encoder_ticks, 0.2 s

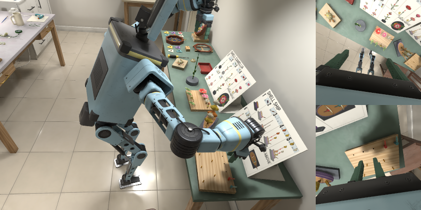R joints -19 93 37 94 95 -87 32, 392 -572 113, -8 5 -100, -45 -89 -1, 28. L joints 144 15 -80 69 -69 115 -119, 504 81 443, 0 0 -100, 0 -100 0, 110. Torso joints 417. Base. Camera -170 -936 890, 30 69 -66, 94 -33 8
1834,3104,2473,3120,3124,1057,2417,28,3687,2217,1138,2832,1268,3353,699,110,417,0,0,2048

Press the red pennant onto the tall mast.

1845,3041,2466,3092,3055,1080,2314,28,3687,2217,1138,2832,1268,3353,698,110,417,0,0,2048
